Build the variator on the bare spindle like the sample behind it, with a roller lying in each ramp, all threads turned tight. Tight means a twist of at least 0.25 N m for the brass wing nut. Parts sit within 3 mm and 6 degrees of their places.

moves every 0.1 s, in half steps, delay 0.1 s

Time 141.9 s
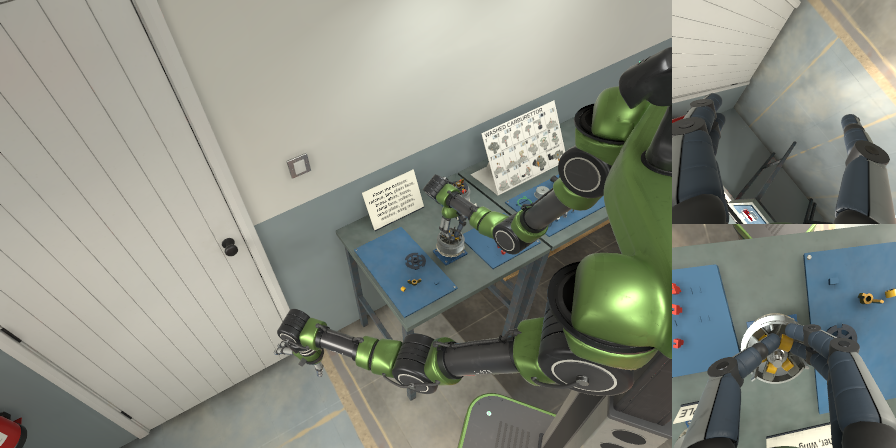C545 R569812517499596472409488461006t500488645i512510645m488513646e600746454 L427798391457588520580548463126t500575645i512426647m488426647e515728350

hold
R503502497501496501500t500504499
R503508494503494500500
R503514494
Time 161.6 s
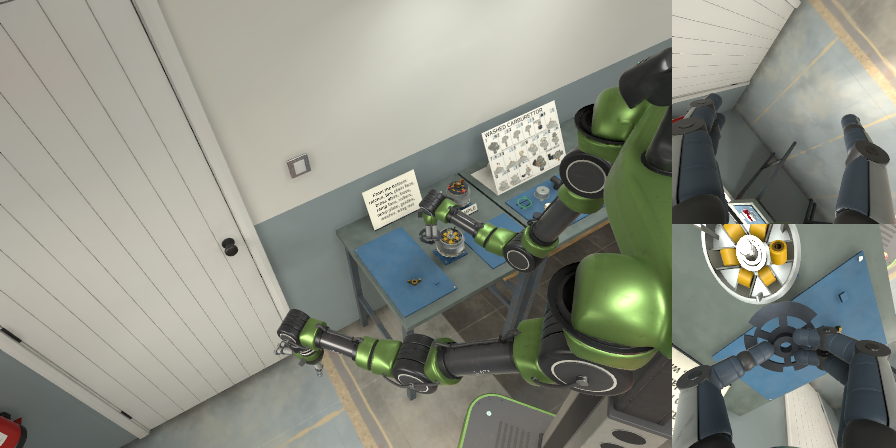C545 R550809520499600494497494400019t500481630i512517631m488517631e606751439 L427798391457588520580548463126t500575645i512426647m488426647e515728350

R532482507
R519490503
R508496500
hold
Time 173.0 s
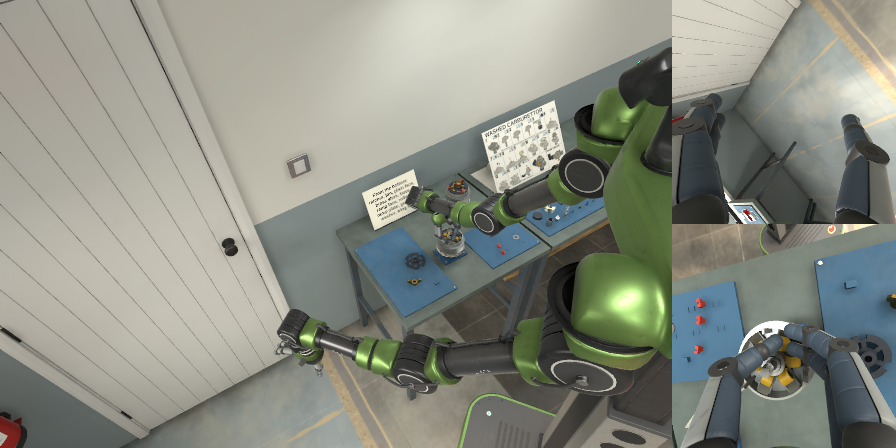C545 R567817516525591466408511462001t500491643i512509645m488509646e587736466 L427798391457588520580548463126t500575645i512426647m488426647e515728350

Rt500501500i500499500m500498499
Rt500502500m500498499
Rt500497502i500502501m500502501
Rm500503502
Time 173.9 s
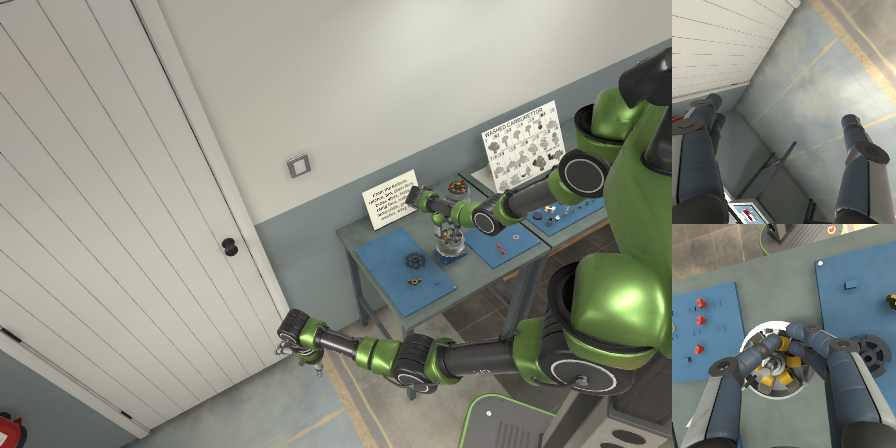C545 R567817516525591466408510462009t500486646i512512646m488512647e587736465 L427798391457588520580548463126t500575645i512426647m488426647e515728350

R507492498501504525500
R511496499502506540500
R513500498502506542500
R513500498502506534500
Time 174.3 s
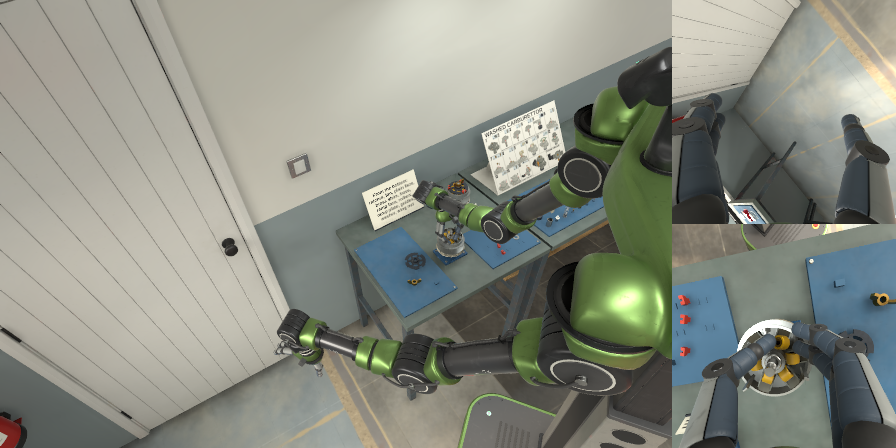C545 R568817517505594466407492465018t500482646i512517647m488517647e596742459 L427798391457588520580548463126t500575645i512426647m488426647e515728350

R507500498503504521500
hold
hold
R500498497
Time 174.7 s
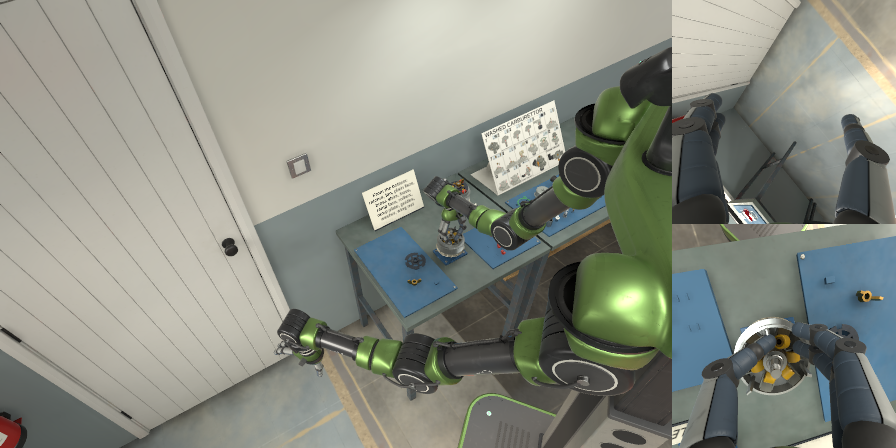C545 R568817517496594467407484466018t500482645i512517647m488517647e599744457 L427798391457588520580548463126t500575645i512426647m488426647e515728350

hold
hold
hold
R500500497503500494500t500501500i500498500m500499500
R498500496504498490500
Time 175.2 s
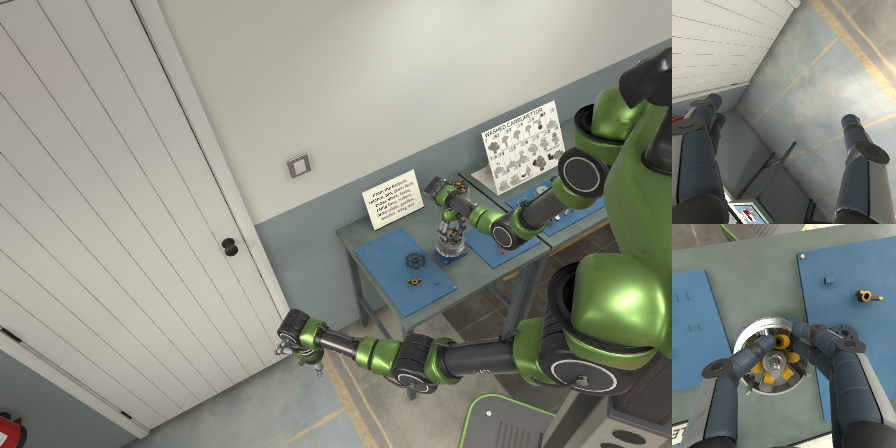C545 R568817517497595468407485466017t500482645i512517647m488517647e599744457 L427798391457588520580548463126t500575645i512426647m488426647e515728350

R497502497504498490500
R500504497
R500504497
R503504497
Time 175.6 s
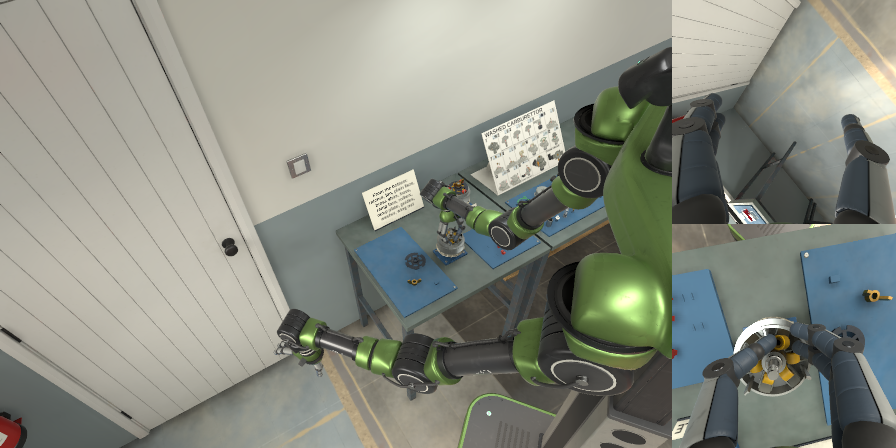C545 R568818516501595469407490465015t500483645i512515647m488516647e598744457 L427798391457588520580548463126t500575645i512426647m488426647e515728350

R501504499
hold
hold
hold
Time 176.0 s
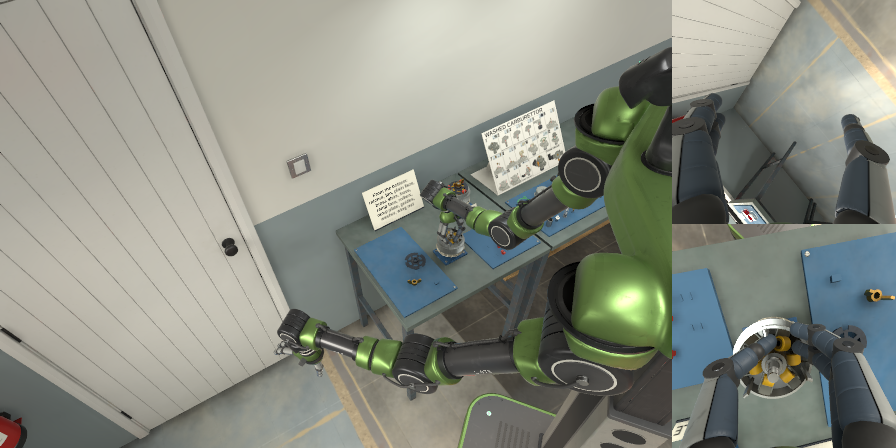C545 R568819517501595469407490465015t500483645i512515647m488516647e598744457 L427798391457588520580548463126t500575645i512426647m488426647e515728350

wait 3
R503500497499500501500
R501500499499502504500
R501500499497502506500
hold
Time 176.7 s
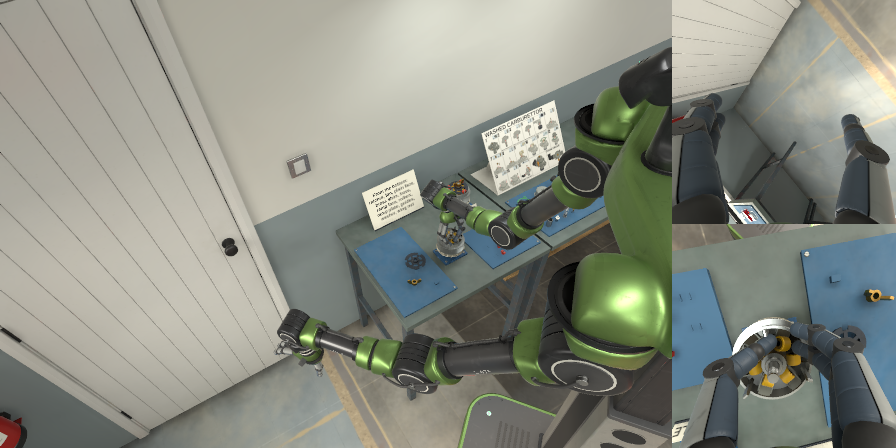C545 R568819517500595468407488466015t500483645i512515647m488516647e598744457 L427798391457588520580548463126t500575645i512426647m488426647e515728350

R501500499497500503500
hold
hold
hold
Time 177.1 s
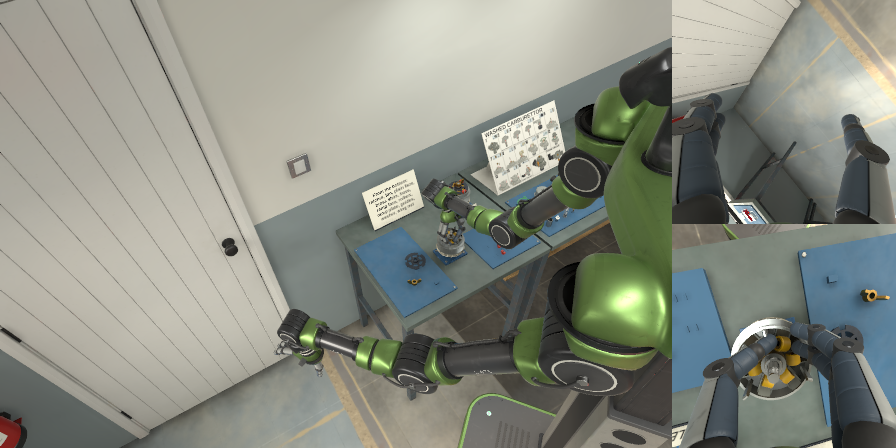C545 R568819517498594467407486466015t500484645i512515647m488516647e598744458 L427798391457588520580548463126t500575645i512426647m488426647e515728350

hold
hold
hold
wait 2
Rm500500499
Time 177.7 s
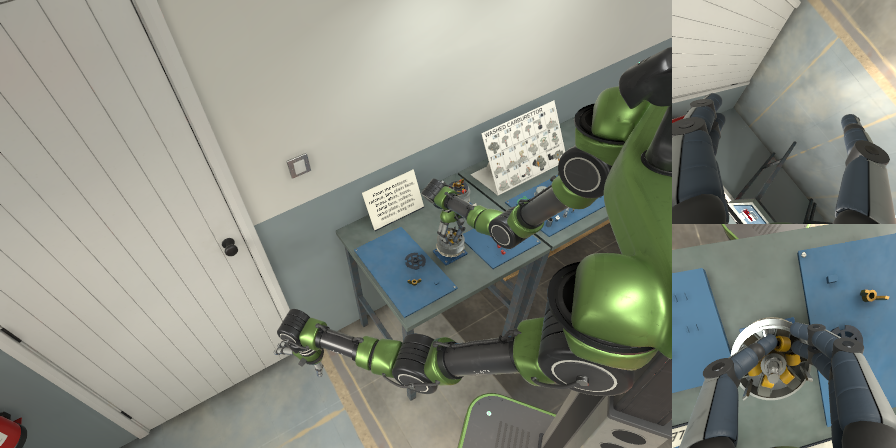C545 R568819517498594467407486466015t500484645i512515647m488515646e598744458 L427798391457588520580548463126t500575645i512426647m488426647e515728350

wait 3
Rm500500501
Ri500499499m500501500
Rt500503499i500496499m500498500
R503500497t500504499
Rt500505498i500496499m500497499
Rt500504499
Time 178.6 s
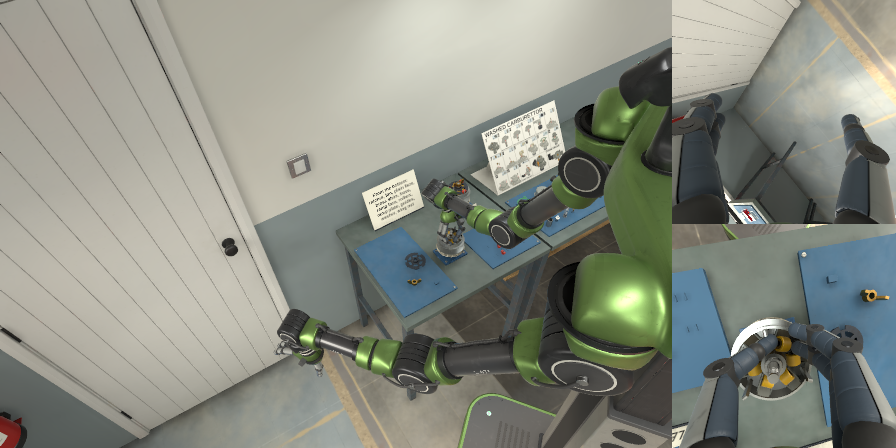C545 R568819517498594467407486466011t500485645i512512646m488515646e598744458 L427798391457588520580548463126t500575645i512426647m488426647e515728350

Rt500502499
Rt500502500
hold
hold
hold
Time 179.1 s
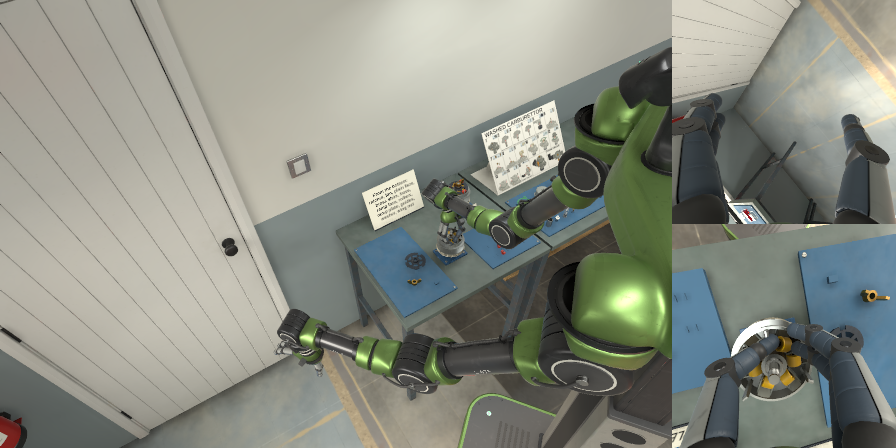C545 R568819516498594467407486466010t500486645i512512646m488515646e598744458 L427798391457588520580548463126t500575645i512426647m488426647e515728350

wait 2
R501498499500500503500
R503498497502500507500
R504496498502500510500
R504496498502500510500
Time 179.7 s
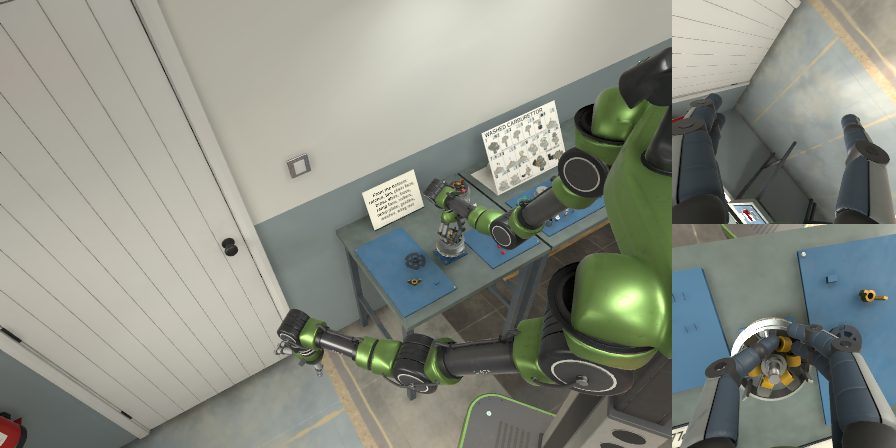C545 R568819516495594468407483466010t500486645i512512646m488515646e599744457 L427798391457588520580548463126t500575645i512426647m488426647e515728350

R504496498502500513500
R504496498501500514500
R504496498501500514500
R503498497501500511500
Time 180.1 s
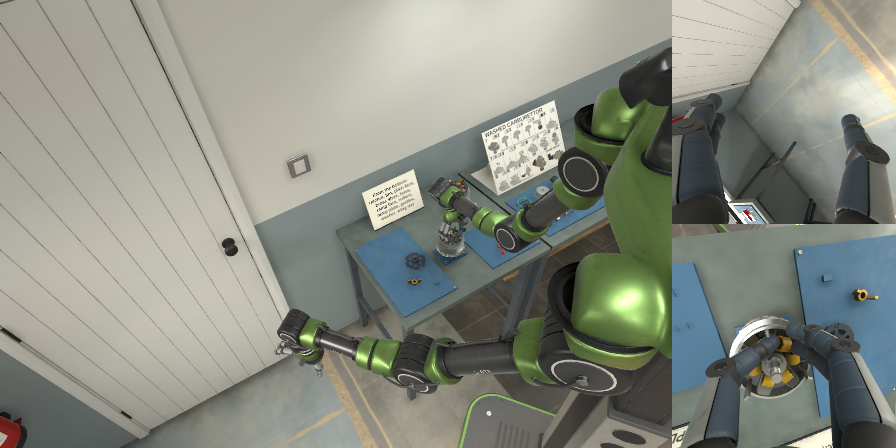C545 R568818517487594468409476466009t500487645i512511645m488514646e602746454 L427798391457588520580548463126t500575645i512426647m488426647e515728350

R503498497500500508500m500498500
R503498497502500507500
hold
hold
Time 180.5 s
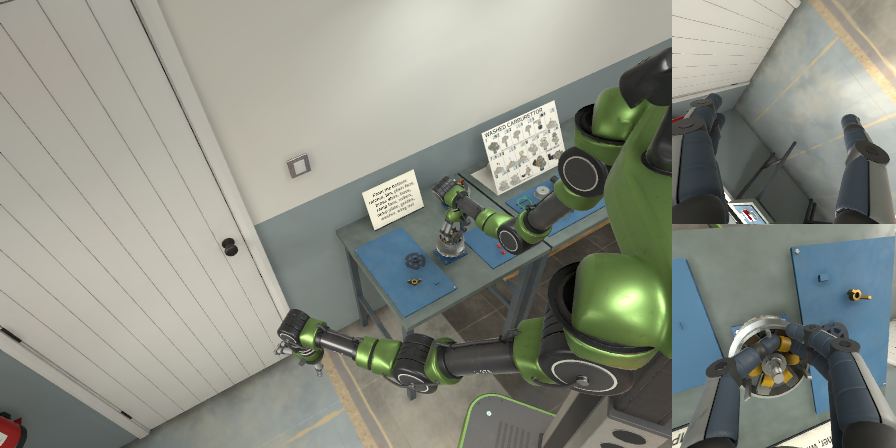C545 R568818516483594469410472466008t500487645i512511645m488514646e604747453 L427798391457588520580548463126t500575645i512426647m488426647e515728350

Rt500502499
hold
hold
R501498499499500499500
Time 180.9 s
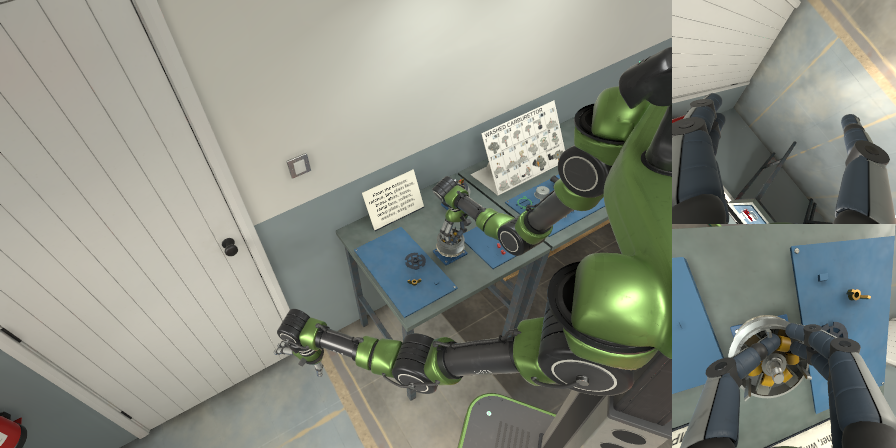C545 R568818516483594469410472466008t500487645i512511645m488514646e604747453 L427798391457588520580548463126t500575645i512426647m488426647e515728350

R501498499500500497500t500501500
R501496499500500494500
R503496497500500494500
R503496497498500493500
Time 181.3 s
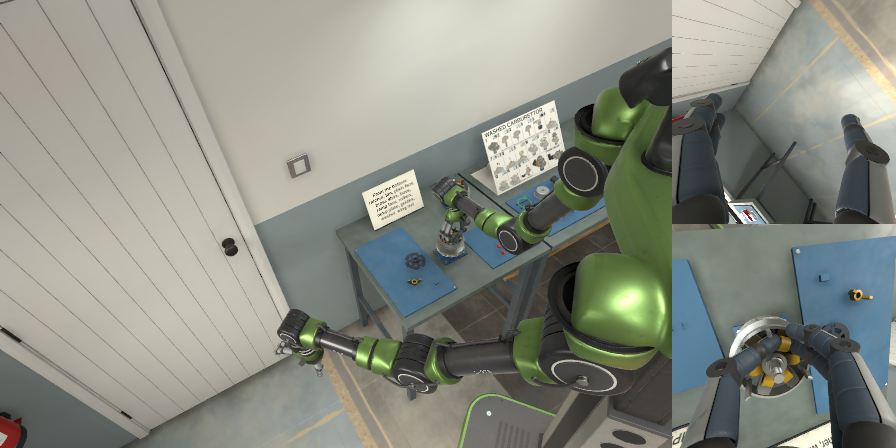C545 R568818517485594468409475466008t500487645i512511645m488514646e603746454 L427798391457588520580548463126t500575645i512426647m488426647e515728350

R504498498500500494500m500498499
R503498500500500494500
R503498497501500496500
Rm500499500
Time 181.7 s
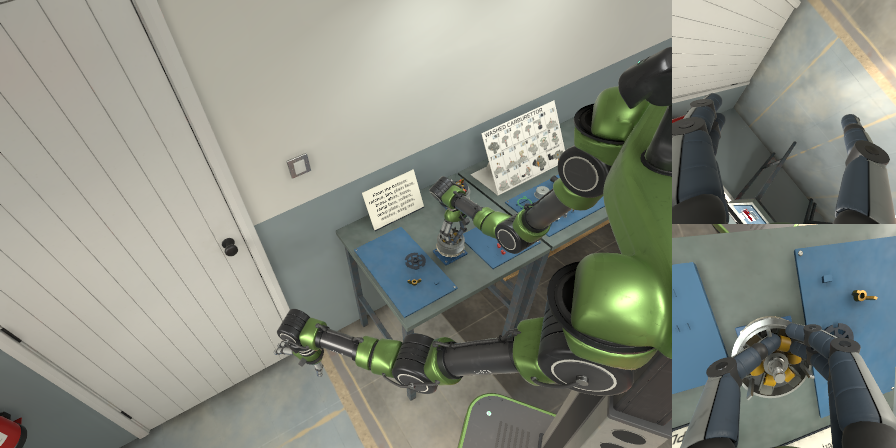C545 R569818517489594468409478466007t500487645i512511645m488513646e602746455 L427798391457588520580548463126t500575645i512426647m488426647e515728350

Rt500501499
R501498499
hold
Rt500501500
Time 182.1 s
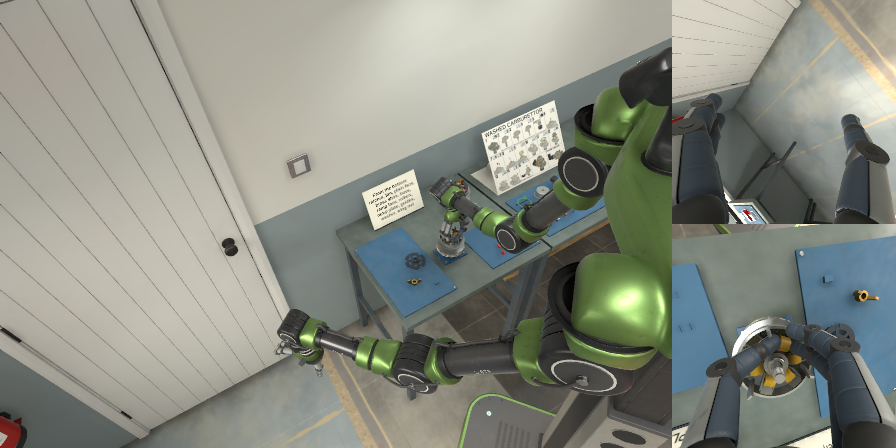C545 R569818517489594468409478466007t500488644i512511645m488514646e602746454 L427798391457588520580548463126t500575645i512426647m488426647e515728350

hold
hold
hold
hold
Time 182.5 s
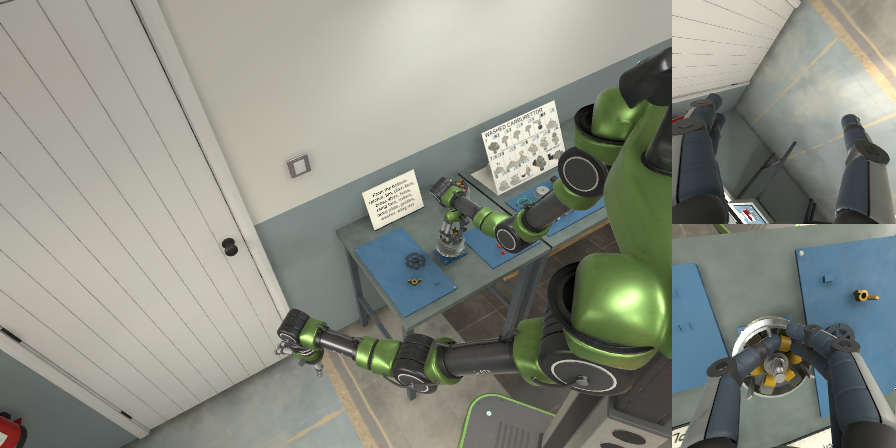C545 R569818517489594468409478466007t500488644i512511645m488514646e602746454 L427798391457588520580548463126t500575645i512426647m488426647e515728350

hold
hold
hold
hold
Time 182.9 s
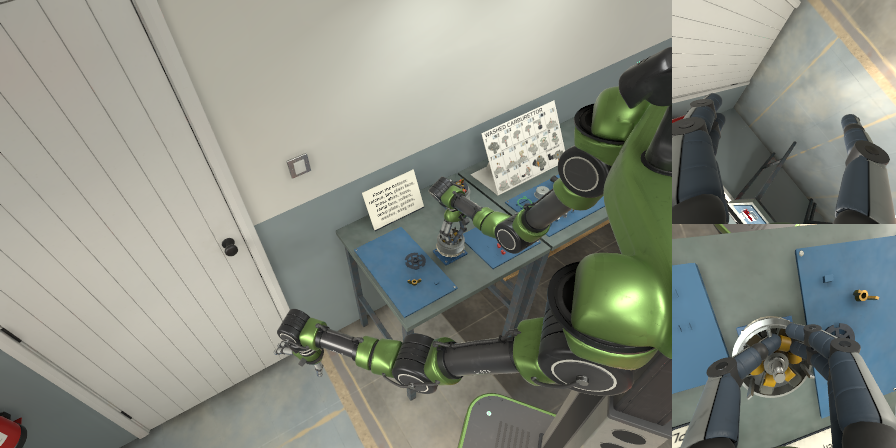C545 R569818517489594468409478466007t500488644i512511645m488514646e602746455 L427798391457588520580548463126t500575645i512426647m488426647e515728350

hold
Rm500499500
Rt500499500i500501500m500501500
Rt500497500i500503500m500503500
